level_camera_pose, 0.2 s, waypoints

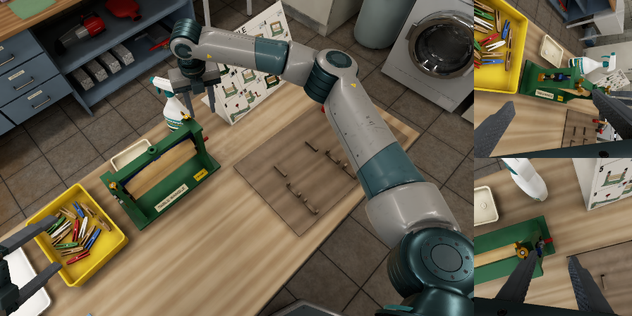R -133 726 575, 0 100 0, 96 0 28, 52. L -455 694 166, 25 62 74, 20 -79 59, 128. Base. Camera 994, -3 87 49, 100 4 0
R467682394500600500596500528052 L386674292525562574520421559128 B500500500

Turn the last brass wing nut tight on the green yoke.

R463682387500600499594500535052 L386674291
